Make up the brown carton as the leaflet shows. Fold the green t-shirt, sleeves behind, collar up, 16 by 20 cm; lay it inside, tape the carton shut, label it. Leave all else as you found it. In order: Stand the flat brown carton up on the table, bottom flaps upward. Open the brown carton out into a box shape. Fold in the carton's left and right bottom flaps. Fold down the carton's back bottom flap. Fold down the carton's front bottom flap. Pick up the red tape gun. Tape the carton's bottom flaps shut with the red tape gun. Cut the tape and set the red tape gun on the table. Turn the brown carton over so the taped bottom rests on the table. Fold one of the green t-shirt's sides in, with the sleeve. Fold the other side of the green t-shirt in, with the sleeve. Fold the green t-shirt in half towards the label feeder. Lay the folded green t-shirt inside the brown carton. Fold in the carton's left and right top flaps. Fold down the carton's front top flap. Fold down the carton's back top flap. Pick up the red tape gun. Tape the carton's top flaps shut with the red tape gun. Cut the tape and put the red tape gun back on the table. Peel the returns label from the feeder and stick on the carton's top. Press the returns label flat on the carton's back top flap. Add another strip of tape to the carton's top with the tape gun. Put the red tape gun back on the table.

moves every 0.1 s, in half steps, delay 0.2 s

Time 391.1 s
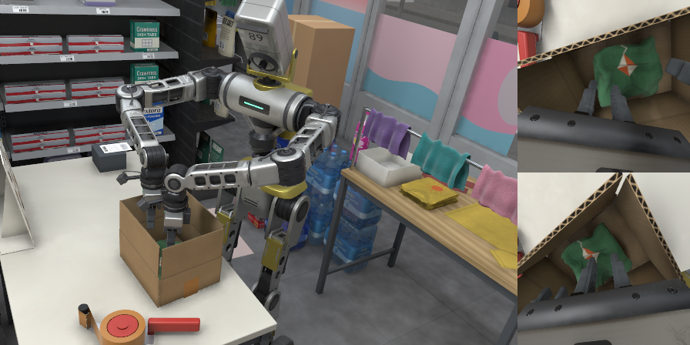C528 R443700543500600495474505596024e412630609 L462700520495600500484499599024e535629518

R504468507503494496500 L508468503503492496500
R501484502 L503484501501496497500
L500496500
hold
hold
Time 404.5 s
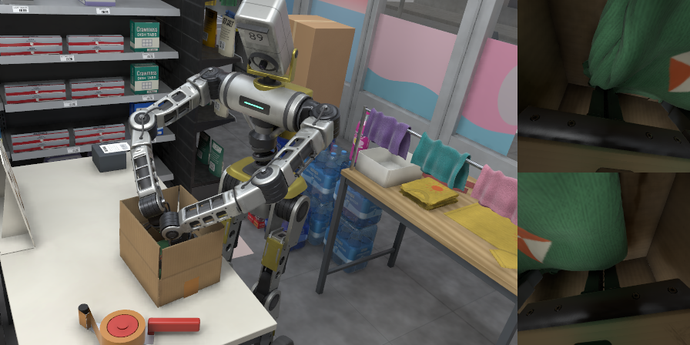C528 R465733558538587531436500576004e425649601 L483732534538588530438500579004e525651529

hold
hold
hold
R499508503
hold
hold
R499506503
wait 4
R501496502500500500500 L500494500
R501484502 L501482502502500499500
R500474500 L499476503504500498500
R500470500501500497500 L499474503
R502470499503502496500 L500470504504500498500
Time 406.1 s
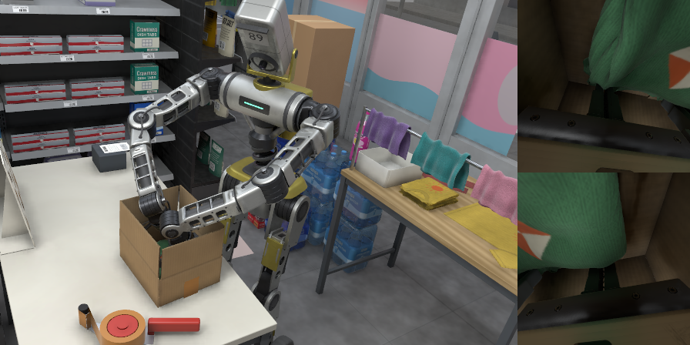C528 R465730559538587531436501577004e423647602 L483730535538587531438499579004e526649528

R503468501502500495500 L500468504505500497500
R503466501502500495500 L500466504505502497500
R504466503502500495500 L501466506
R504468500 L500468504504500498500
R503470501500500496500 L502468504
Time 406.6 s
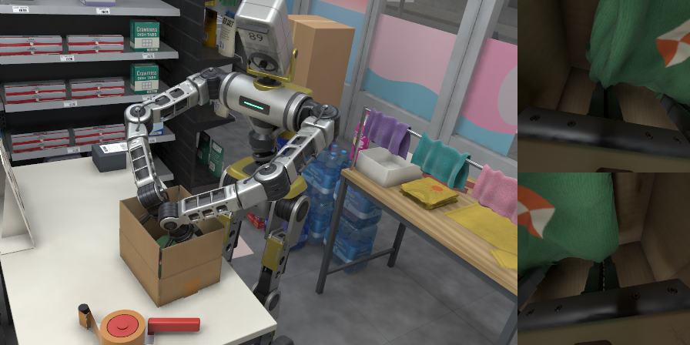C528 R466721559541585532436502577004e420644603 L483721536540585533439498579004e527645526

R503468501 L500468504504500498500
R503470501 L500472504504500500500
R502482499499500498500 L499482503
hold
hold
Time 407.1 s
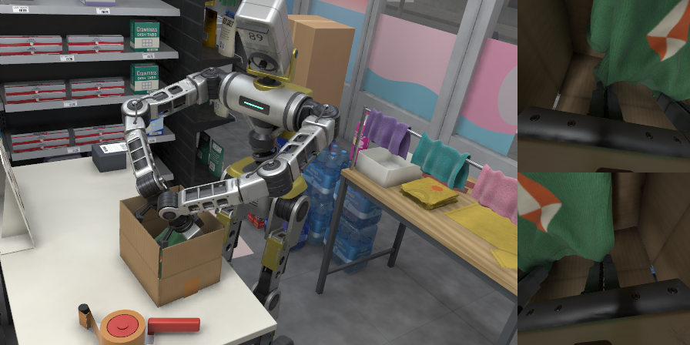C528 R466713559543584532436504577004e418640604 L483713537541584536439496579004e528642524

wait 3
L500502500
hold
L500502500
hold
hold
R500490500 L503490501
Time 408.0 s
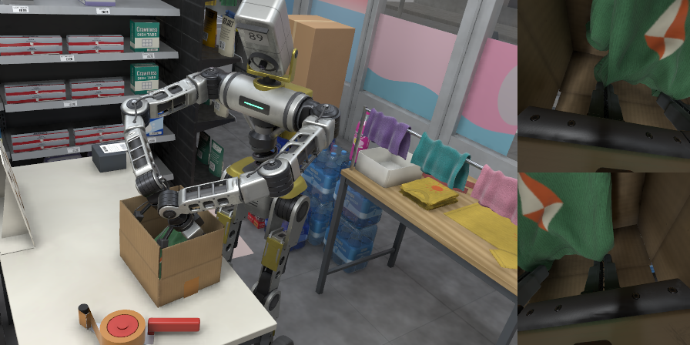C528 R466713559544584532436504577004e418641604 L483713537541584536439496579004e528642524

R500480500 L503480501
R500476500500498500500 L500476500
R501480502 L498480501
R500498500 L500498500502500499500
R500518500 L501518502
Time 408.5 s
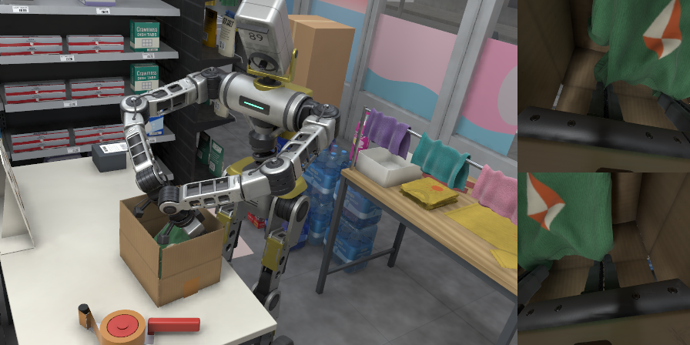C528 R466708559544584532435504576004e417638605 L483708537541584536439496579004e529640522

R502528499502500499500 L501528502
R500530500 L500528500
R500528500 L500528500
R500528500 L500528500
R500528500 L500528500
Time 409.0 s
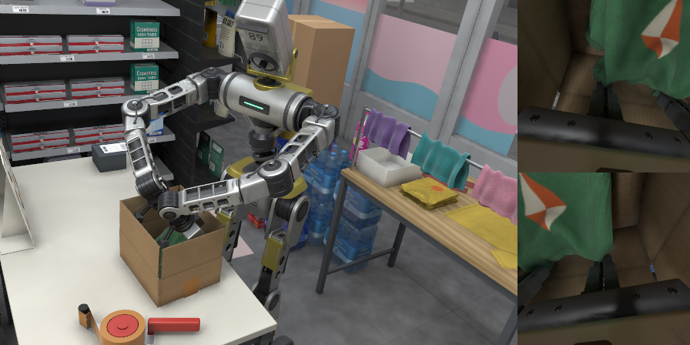C528 R466715559544583533435504576004e419642604 L484715537541583537439495579004e528643524

R500526500 L500528500
R500518500 L500516500
R500506500
L500500500
hold
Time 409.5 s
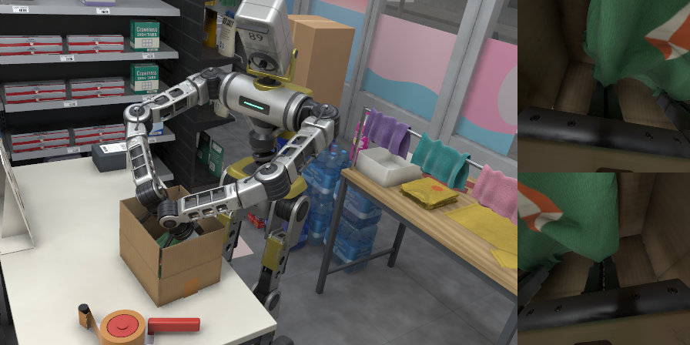C528 R467720559544584533435504576004e421645603 L484720537541584537439495579004e527646526

hold
R500508500 L500508500
R500518500 L500518500
R500522500 L500522500
R500518500 L500518500
R500512500 L500512500
hold
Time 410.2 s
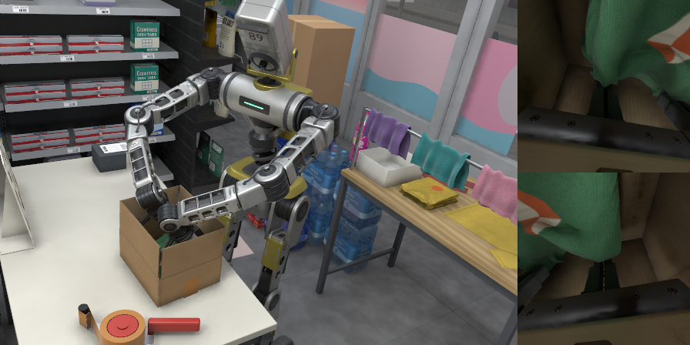C528 R466724559544584533436504576004e422647603 L484724537541584537439495579004e526648528

L500500500
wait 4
L500498500
hold
hold
hold
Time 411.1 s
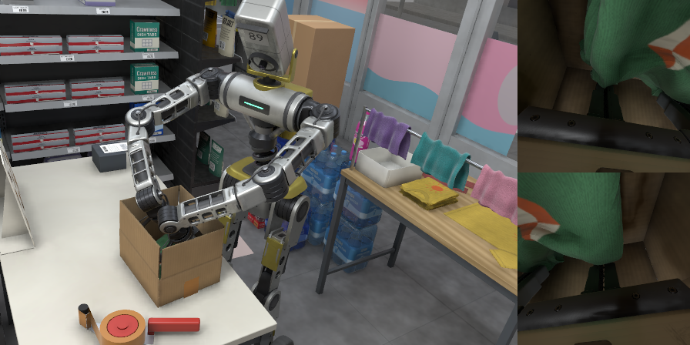C528 R466725559544584533435504576004e422648603 L484724537541584537439495579004e526648528

R500500500500500500510 L500500500500500500510
hold
hold
hold
R500500500500500500504 L500500500500500500505
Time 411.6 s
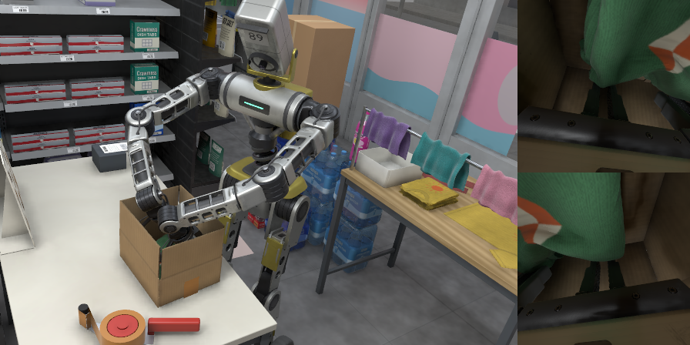C528 R466725559544584533436504576014e422648603 L484724537541584537439495579014e526648528

hold
R500498500500500500504 L500500500500500500503
L500498500
R500496500 L499496498
R495486498499500503500 L495486496498500501500
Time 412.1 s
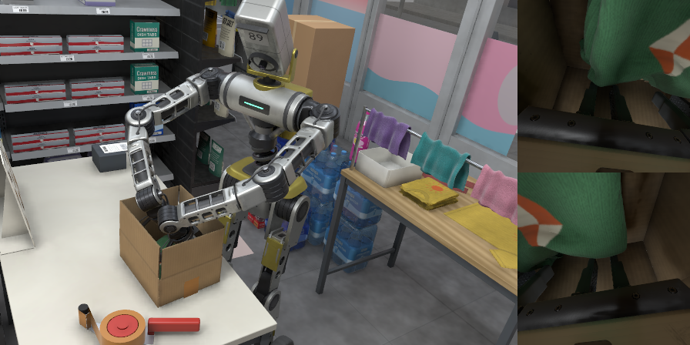C528 R466724559544584533436504576022e422647603 L484724537541584537439495579022e526648528

R488472495496500506500e488474499 L491474491495500503500
R486466494496500506500e487468500 L489466488494498505500
R486466494496500505500 L489464488496498505500
R481464489495502507500 L486464485495502507500
R477460485493504513500 L482462482489504510500
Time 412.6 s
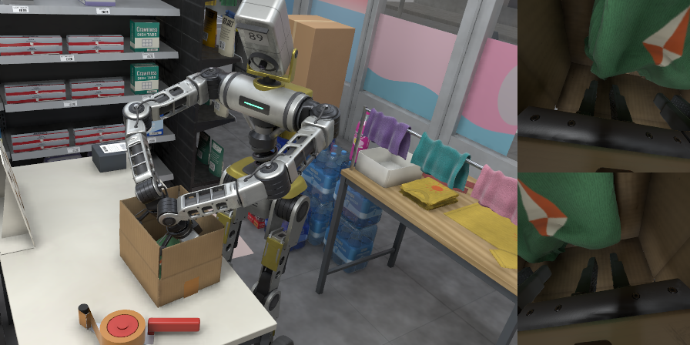C528 R464717558541586530435504576022e419641603 L481717535538586534438497579022e527644525

R476460483494506514500 L478460480488504511500
R477460485493506513500 L478460480490504512500
R477462485491506514500 L479462481491506514500
R478462484490508516500 L479462481489508514500
R478464484489508517500 L480464483489508517500
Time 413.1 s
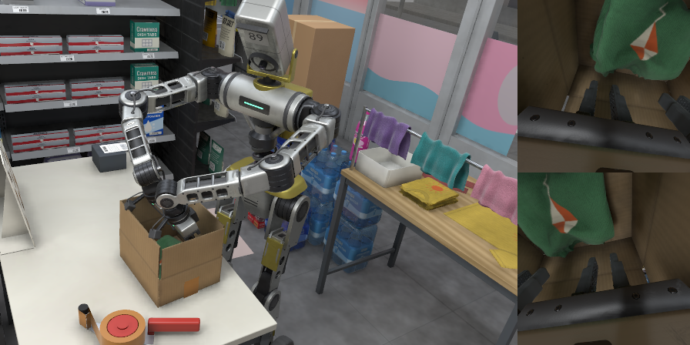C528 R457707553531593522439501579022e415632605 L476706529530593524442498581022e529636522

R478464484488510515500 L480464483489508517500
R479462486488510515500 L480462483490508516500
R479462486490508516500 L480462483490508516500
R486476491494506510500 L486476489492506511500
R495492496497502504500 L495492496
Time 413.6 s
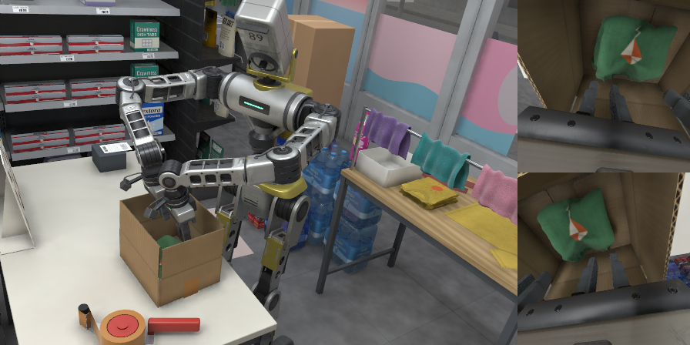C528 R451696549517598509446501584022e413623607 L470696525516598512449498586022e533629519

hold
hold
hold
hold
R499504498499510503504 L504480494498494505503
R500506496497522508508 L506460486492490511506e530468484
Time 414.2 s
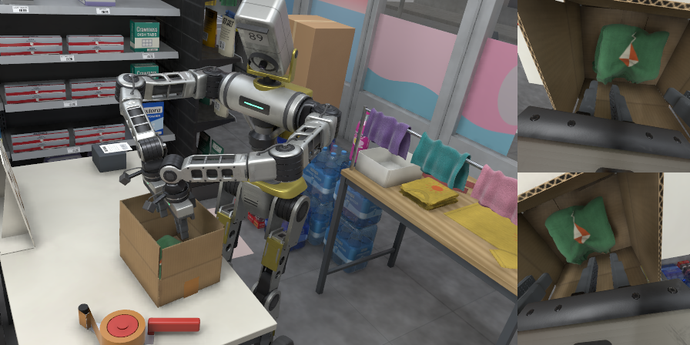C528 R451695549516598508447502585022e413622607 L470695524515598510450499587022e533628519

R501506493498526510500 L509450482490488512500
R501508493498524510504 L510450484490488512500
R501510493497524508500e508490489 L509452482490488512500
R501508493497526508503e505492493 L509454482492490511504
R499510494499530507500e505498493 L510468484496494506500
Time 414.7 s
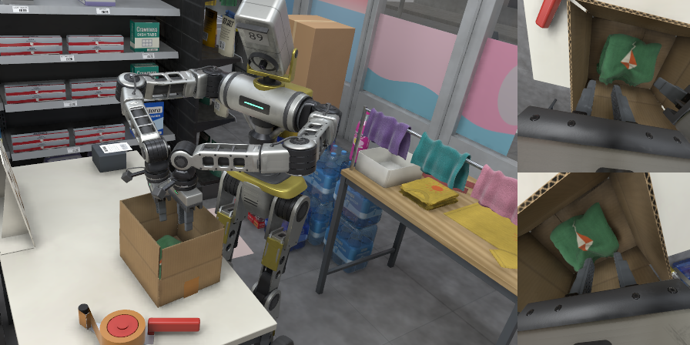C528 R451697547509600503467500594034e414620606 L472683520503600502441500581028e542620515

R500514496500534504503 L510486484
R500516496500536504500 L512496485500500500500
R502516495500536504503 L511494486500500500504
R502516495500536504500 L511492486
R502516495499536503504 L511492486
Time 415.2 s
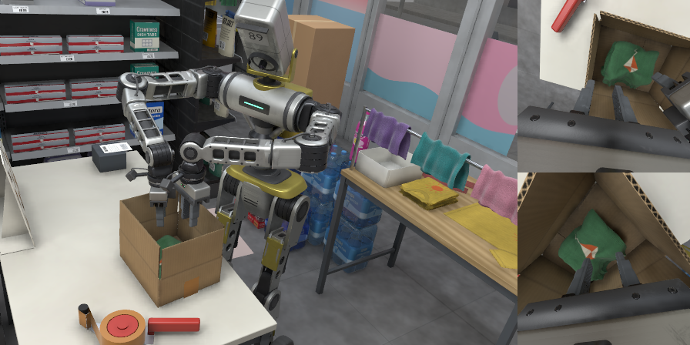C528 R451701545504600501498499600043e415621604 L475678515500600501439500579036e547617514

R502516495499536503500 L511494486
R500516496500536504503 L511494486500500500505
R500516496500536504500 L512494485
R500516496500536504500 L511494486
R503522496501534502500 L507496492
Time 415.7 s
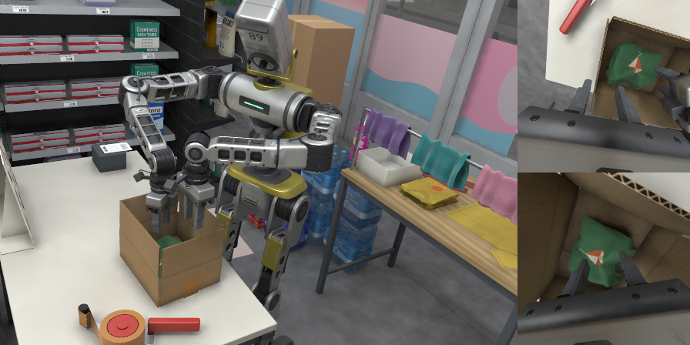C528 R451705544501600500533500595050e417623602 L478676511500600501439499579041e550616513

R503530496500532500504
R501534497500530500500
R501534497500530500500
R503534496500532500500
R503534496500532500504
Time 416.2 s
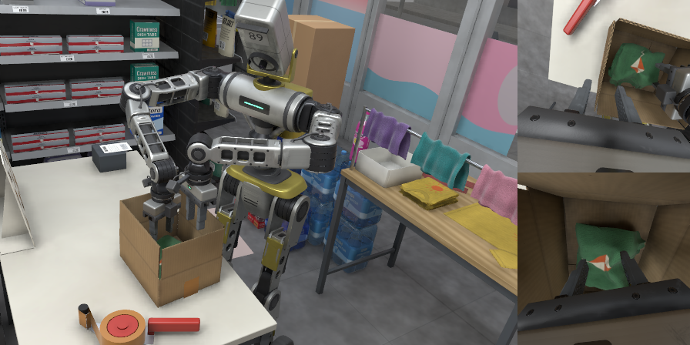C528 R452713543500600500560500580054e419628600 L479675510500600501439499579041e551616513

R501534497500532500500e511514490
R501532497498528501500
R501532497498518501500
R502534499
R500534500
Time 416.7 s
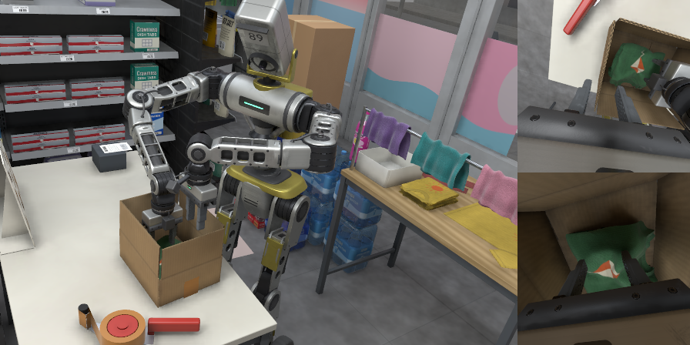C528 R452723542500600500579500561058e422632598 L479675510500600501439500579041e551616513

R500532500
R500532500
R500530500
R500520500
hold
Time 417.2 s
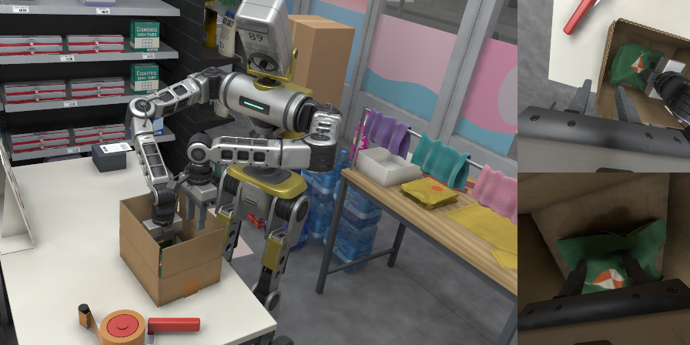C528 R452731542500600500579500561058e424638597 L479675510500600501439500579041e551616513

hold
R501510502500500500500
hold
hold
hold
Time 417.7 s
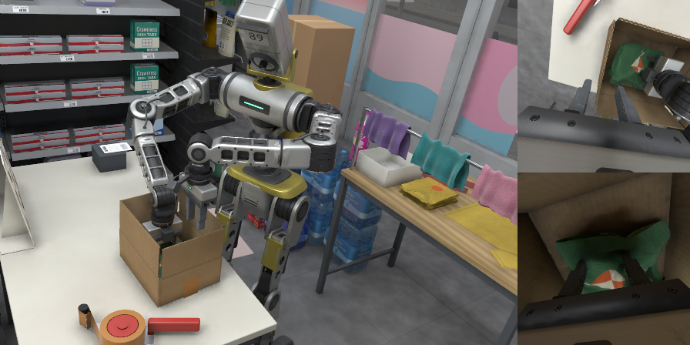C528 R452731542500600500579500561058e424638597 L479675510500600501439500579041e551616513

hold
R501510502501500497500
R501508502504500494500
R499508503507500492500
R498508501505500493503
R495506496503500496500
R490506494
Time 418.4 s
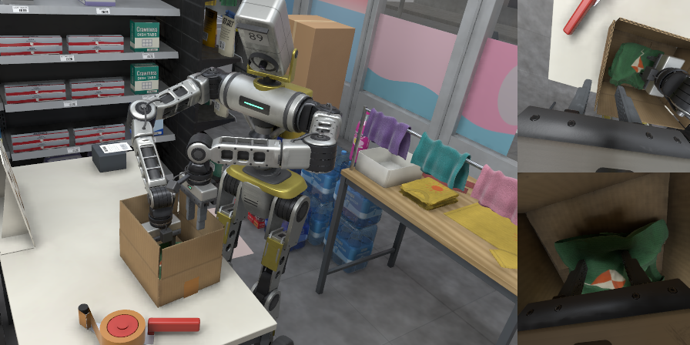C528 R452731542505600504579493561059e425640597 L479675510500600501439500579041e551616513

R488506490
R486506489498498501505
R485504488
R486504487
R495506487
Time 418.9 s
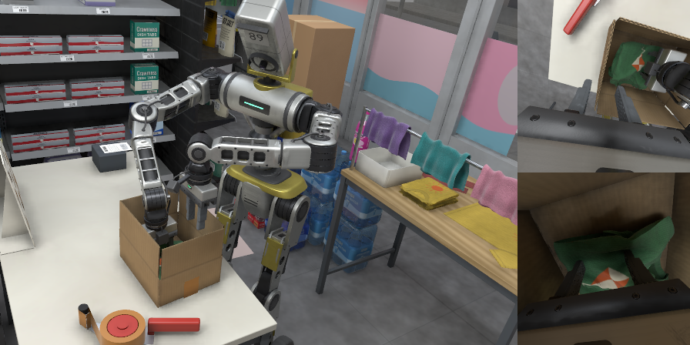C528 R450731540506600505578492561066e426641596 L479675510500600501439500579041e551616513

R503504485
R510504484
R511504483
R512504485
R512504485500500500500
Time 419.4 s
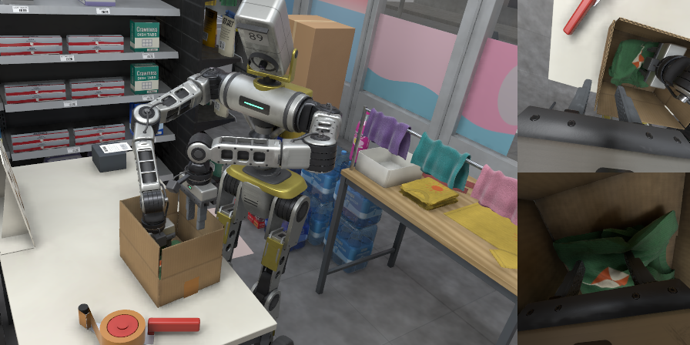C528 R450732536506600505579493561066e429642594 L479675510500600501439500579041e551616513

R512502485
R514500484
R512500485
R511500486
R506500490
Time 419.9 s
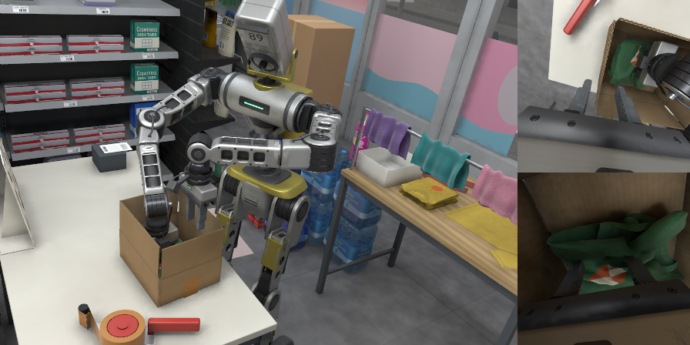C528 R453732532506600505579492561066e434644591 L479675510500600501439500579041e551616513

R503500496
hold
hold
hold
hold
hold
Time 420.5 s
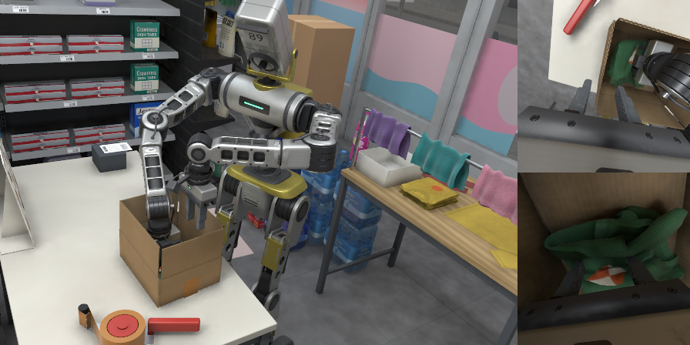C528 R454732530506600505579493561066e435644590 L479675510500600501439500579041e551616513

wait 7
R496500506
R490500512
R488500515
R489498514
R491478514498500501500
R494456514497500504500
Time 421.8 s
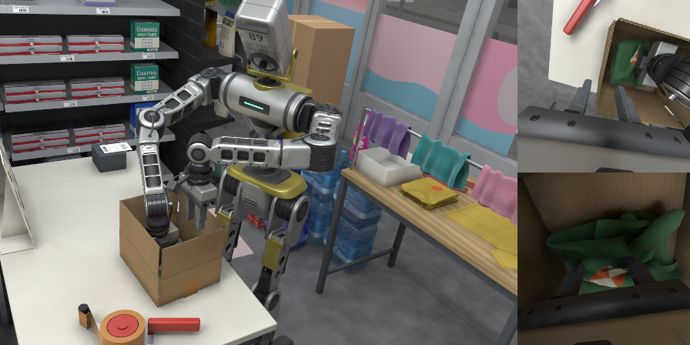C528 R452732533506600504579493561066e432643592 L479675510500600501439499579041e551616513

R494446514497500504500
R497448515497500504497
R497446515497498504500
R496444518499494503496
R495444521499492503500
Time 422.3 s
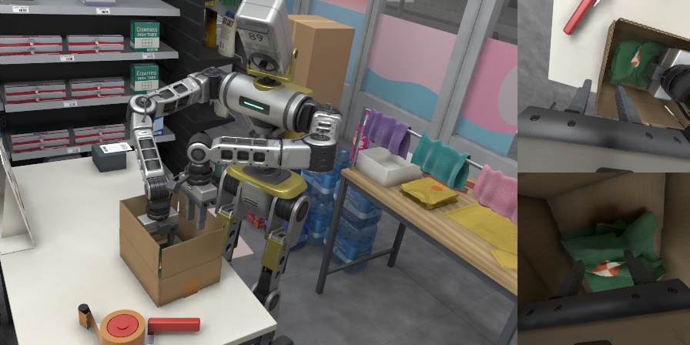C528 R451718537502600501578497562063e423632596 L479675510500600501439499579041e551616513

R495444521499492503500
R495444521499492503500
R497448520498494501500e484460517 Le500500500
R499468512500496500497
hold
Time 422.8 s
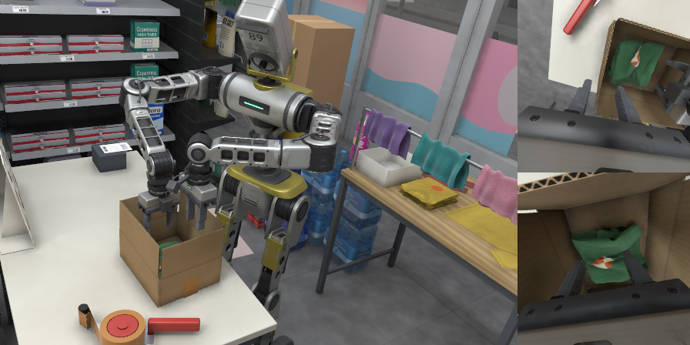C528 R449703543500600500574500568062e417621602 L479675510500600501439499579041e551616513

hold
hold
hold
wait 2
R497484504500490500500 L496502506498486501500
R496468509500478500497 L493504513495472503500
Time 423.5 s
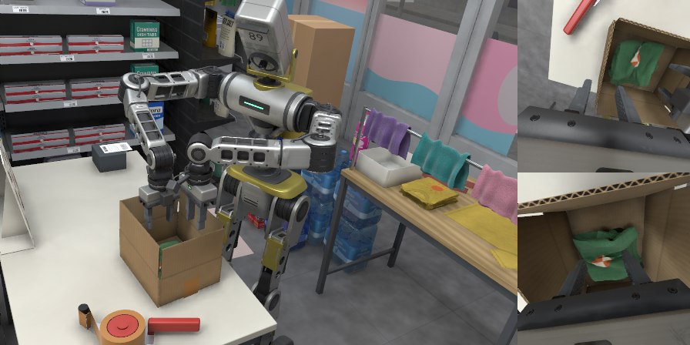C528 R450701543500600500573500568059e417620602 L479675510500600501439500579041e551616513

R495462512500474500500 L492504515495468503500
R495464512500474500500 L493504513496468505503
R494464510500474500500 L493504513496470505500
R494464510500474500496 L494504514495468503500
R495464512500474500500 L492504515495468503500
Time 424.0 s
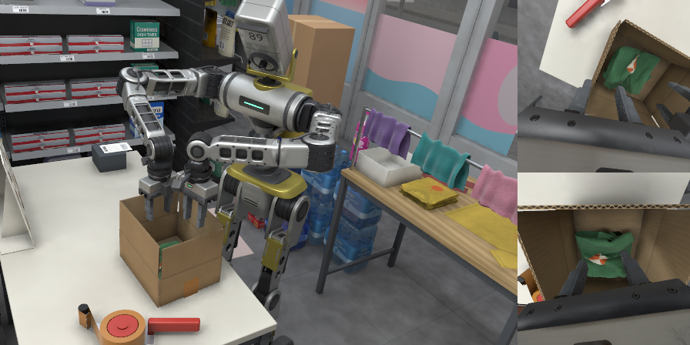C528 R448693546500600500558500582056e414615606 L477676513498600496421500561044e550616513

R495466512500474500500 L494506514496468505500
R491472514502472499500 L495512512495468503500e490494503
R489478517502470499497 L497520508494466501503
R488480520500468500500 L497524508494466501500
R488482520500468500500 L497526508494466501503
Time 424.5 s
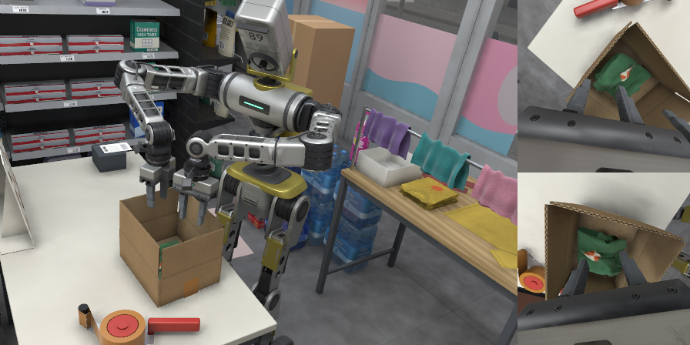C528 R446684549500600500534500594049e412611611 L476679517497599490406501534044e548615513

R489482519500468500500 L497524508494466501500
R489482519500468500497 L497524508494466501500
R488480520500470500500 L497524508494466501500
R488480520500470500500 L497524508494466501500
R487482518500468500500 L497524508494466501500
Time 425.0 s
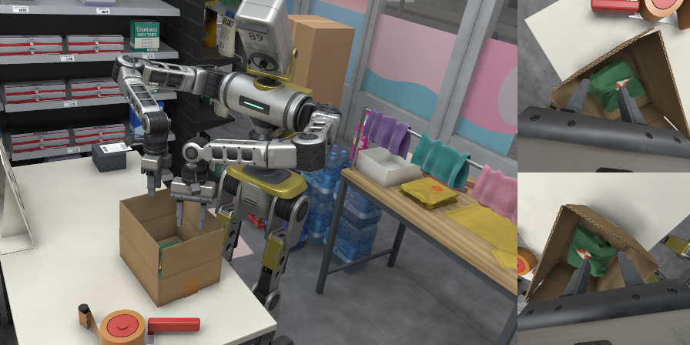C528 R443679555500600500504500600046e408609617 L475685519501599484400501501048e543618514

R489484517501468502497 L499526507493466499503
R491490514501470502500e497488513 L503532501492468497500
R496496509500470500500e497496511 L504540495489472497500
R497502508502470499500e496502509 L508544494489474497500
R496504509502470499500 L508544494489474497500
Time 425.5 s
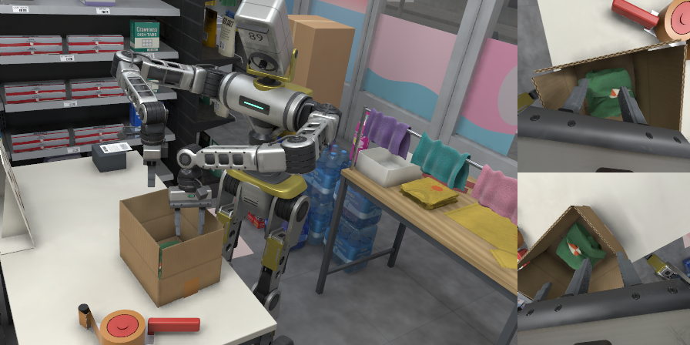C528 R440675559500600500474500597043e407608622 L475693520508597478405501470051e538622516

R497502508500470500500 L507544492491472496500
R496500506500470500497 L507544492490472494500
R495500507500470500500 L508544494488474495500
R496502509500472500500 L508544494489476497500
R498502505500482500500 L508552494494486496500
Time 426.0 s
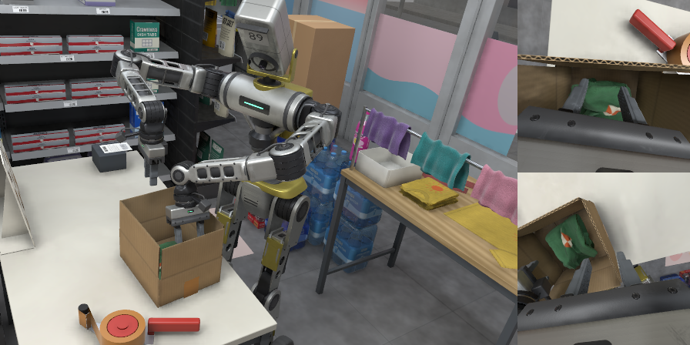C528 R439675561500600500448500585040e406609624 L477706518519594472416501446051e532629519

R500500500 L507560492
L506566490497500499500
L506564490
L504554495
L500544500
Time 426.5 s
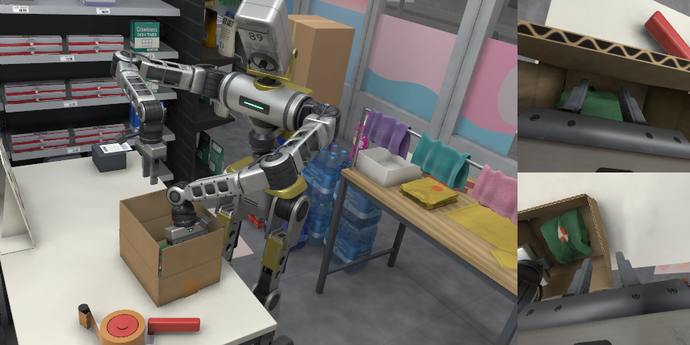C528 R439675562500600500438500579040e405609625 L479722516524592469421500438051e529639523

L500540500
L500536500
L500524500
hold
hold
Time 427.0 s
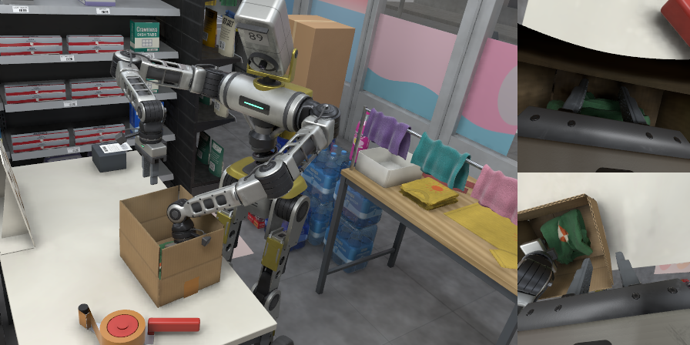C528 R439675562500600500439500579040e405609625 L479733516524592469421500439051e527645526

hold
L493500504505500504500
L488500508511500508500
L487500509514500509500
L487500509512498510497
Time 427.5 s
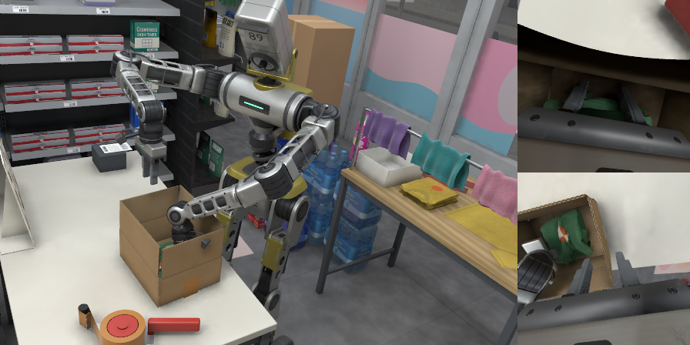C528 R439675562500600500439500579040e405609625 L478734517521594472421500439051e528645525

L485500510512498510496
L488496508511500508500
L495480503504500503503
L501464497496500497500
L504456494493500495500
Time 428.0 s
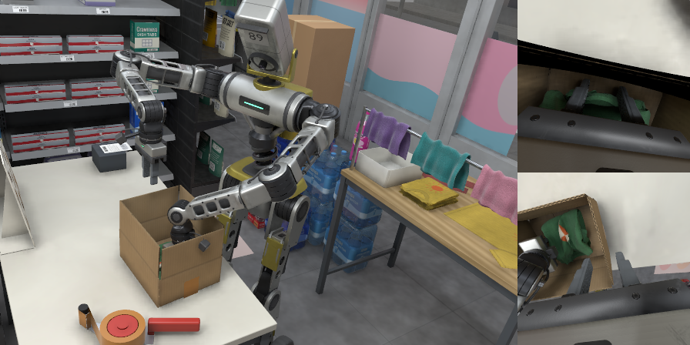C528 R439675562500600500439500579040e405609625 L475732519515597481421500438050e530644523

L505452493495502494497
L501446497499514498500
L496438502504524503500
L496432505506528504500
L495432503508530503500
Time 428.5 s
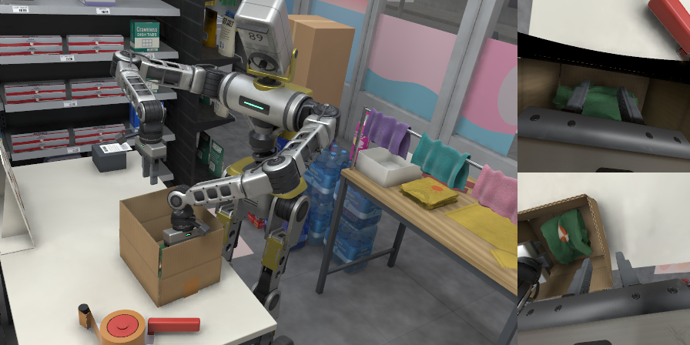C528 R439675562500600500439500579040e405609625 L475717518514596477416500446047e533635520

L493434504508532503500
L494438505505528502500
L497462504503516501500
L498488501
hold
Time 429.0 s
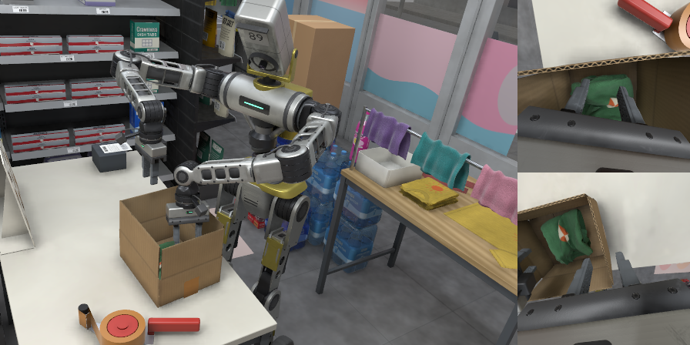C528 R439675562500600500439500579040e405609625 L474701519507598480405500469047e538626516

hold
hold
hold
L501482497504516500500
L500462496507530501500
L500454496507534501500
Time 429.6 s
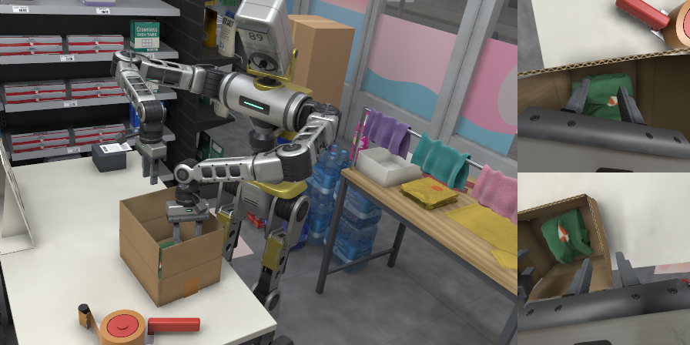C528 R439675562500600500439500579040e405609625 L474700519506598481404501473047e539625516

L501454497509534500500
L501456497509534500500
L500454496507534501497
L501456497509534500500
L501458497509534500500
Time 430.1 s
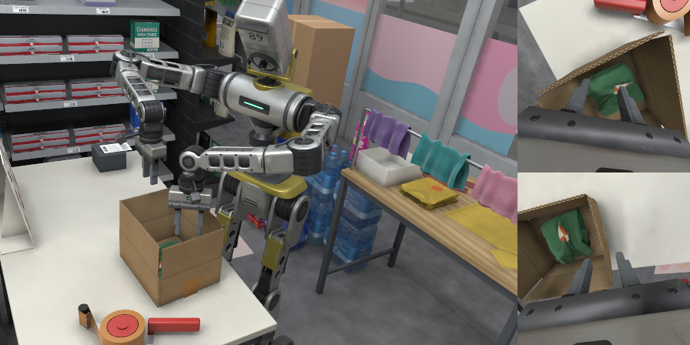C528 R439675562500600500439500579040e405609625 L474687518500599488400500506044e544619514

L504470494506536499500
L507482487504536498500e513486498
L509488486503536496500
L509490486505536497497
L509490486505536497500
